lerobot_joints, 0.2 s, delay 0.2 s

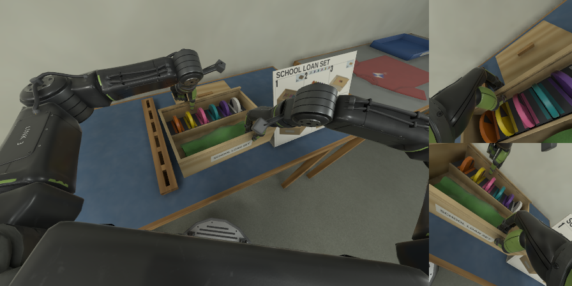R joints 84 47 -78 130 63 -75 52, 411 -86 144, -1 -1 -100, 85 53 -1, 4, tips 15 38 124, 23 56 126, 6 57 125, -10 42 56, -22 42 51. L joints 89 33 -84 101 54 -100 97, 542 152 144, -1 -2 -100, -84 -54 2, 4, tips 15 -38 124, 23 -56 126, 6 -57 125, -10 -43 56, -22 -42 51. Torso joints 359. Base. Camera 98 8 518, 58 6 -81, 11 -99 0
{"right_j1.pos": 84.4, "right_j2.pos": 46.9, "right_j3.pos": -78.3, "right_j4.pos": 129.7, "right_j5.pos": 63.4, "right_j6.pos": -75.0, "right_j7.pos": 52.1, "right_grip.pos": 4, "right_thumb_x.pos": 14.6, "right_thumb_y.pos": 37.9, "right_thumb_z.pos": 124.1, "right_index_x.pos": 23.3, "right_index_y.pos": 56.3, "right_index_z.pos": 125.7, "right_middle_x.pos": 6.2, "right_middle_y.pos": 56.7, "right_middle_z.pos": 125.1, "right_ring_x.pos": -10.4, "right_ring_y.pos": 42.3, "right_ring_z.pos": 55.8, "right_little_x.pos": -22.1, "right_little_y.pos": 42.0, "right_little_z.pos": 50.9, "left_j1.pos": 89.3, "left_j2.pos": 33.1, "left_j3.pos": -84.5, "left_j4.pos": 101.5, "left_j5.pos": 54.2, "left_j6.pos": -100.0, "left_j7.pos": 96.6, "left_grip.pos": 4, "left_thumb_x.pos": 14.9, "left_thumb_y.pos": -37.8, "left_thumb_z.pos": 123.8, "left_index_x.pos": 23.1, "left_index_y.pos": -56.4, "left_index_z.pos": 125.6, "left_middle_x.pos": 6.1, "left_middle_y.pos": -56.5, "left_middle_z.pos": 125.4, "left_ring_x.pos": -10.0, "left_ring_y.pos": -43.2, "left_ring_z.pos": 55.7, "left_little_x.pos": -21.9, "left_little_y.pos": -42.4, "left_little_z.pos": 50.8, "t1.pos": 359.2, "forward.pos": 0.0, "left.pos": 0.0, "turn_left.pos": 0.0}

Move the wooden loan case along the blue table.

{"right_j1.pos": 84.9, "right_j2.pos": 46.3, "right_j3.pos": -78.2, "right_j4.pos": 130.3, "right_j5.pos": 63.4, "right_j6.pos": -76.0, "right_j7.pos": 53.0, "right_grip.pos": 0, "right_thumb_x.pos": 20.5, "right_thumb_y.pos": 77.6, "right_thumb_z.pos": 101.3, "right_index_x.pos": 19.3, "right_index_y.pos": 35.0, "right_index_z.pos": 115.5, "right_middle_x.pos": 5.2, "right_middle_y.pos": 37.8, "right_middle_z.pos": 114.2, "right_ring_x.pos": -10.6, "right_ring_y.pos": 42.5, "right_ring_z.pos": 55.6, "right_little_x.pos": -21.5, "right_little_y.pos": 41.6, "right_little_z.pos": 51.2, "left_j1.pos": 89.5, "left_j2.pos": 34.0, "left_j3.pos": -84.1, "left_j4.pos": 102.5, "left_j5.pos": 54.5, "left_j6.pos": -100.3, "left_j7.pos": 96.8, "left_grip.pos": 0, "left_thumb_x.pos": 20.9, "left_thumb_y.pos": -74.6, "left_thumb_z.pos": 103.3, "left_index_x.pos": 19.5, "left_index_y.pos": -34.5, "left_index_z.pos": 115.4, "left_middle_x.pos": 5.2, "left_middle_y.pos": -37.0, "left_middle_z.pos": 114.6, "left_ring_x.pos": -10.2, "left_ring_y.pos": -43.5, "left_ring_z.pos": 55.6, "left_little_x.pos": -21.3, "left_little_y.pos": -41.6, "left_little_z.pos": 51.5, "t1.pos": 359.2, "forward.pos": -15.2, "left.pos": 21.8, "turn_left.pos": 0.0}
